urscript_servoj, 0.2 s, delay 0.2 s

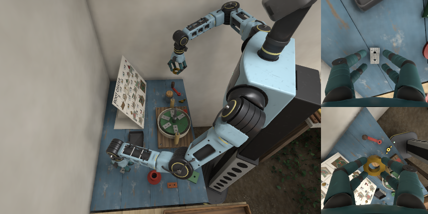R joints 89 58 -106 110 84 -74 -114, 440 -237 221, 0 0 -100, -98 22 0, 29, tips 19 -23 130, 19 22 129, -19 22 130, -19 -24 130. L joints 21 26 -10 60 28 -80 -3, 480 388 17, 0 0 -100, -100 -4 0, 34, tips 19 25 131, 19 -25 131, -19 -25 131, -19 25 131. Torso joints 876. Base. Camera 179 603 959, 24 -56 -79, -91 -42 2
servoj([1.5558, 1.0120, -1.8555, 1.9208, 1.4574, -1.2916, -1.9952]) # right
rq_move(188) # right
set_thumb([0.019, -0.023, 0.130]) # right
set_index([0.019, 0.022, 0.129]) # right
set_middle([-0.019, 0.022, 0.130]) # right
set_ring([-0.019, -0.024, 0.130]) # right
servoj([0.3653, 0.4529, -0.1783, 1.0475, 0.4964, -1.3908, -0.0466]) # left
rq_move(178) # left
set_thumb([0.019, 0.025, 0.131]) # left
set_index([0.019, -0.025, 0.131]) # left
set_middle([-0.019, -0.025, 0.131]) # left
set_ring([-0.019, 0.025, 0.131]) # left
set_torso([0.876])
set_base([0.000, 0.000, 0.0000])

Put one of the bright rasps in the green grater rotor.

servoj([1.5566, 1.0120, -1.8550, 1.9209, 1.4582, -1.2928, -1.9953]) # right
rq_move(221) # right
set_thumb([0.019, -0.006, 0.124]) # right
set_index([0.022, -0.010, 0.113]) # right
set_middle([-0.016, -0.009, 0.115]) # right
set_ring([-0.016, 0.009, 0.114]) # right
servoj([0.3744, 0.4445, -0.1839, 1.0112, 0.4911, -1.3632, -0.0548]) # left
rq_move(179) # left
set_index([0.019, -0.024, 0.131]) # left
set_ring([-0.019, 0.024, 0.131]) # left
set_base([0.000, 0.000, -0.0002])
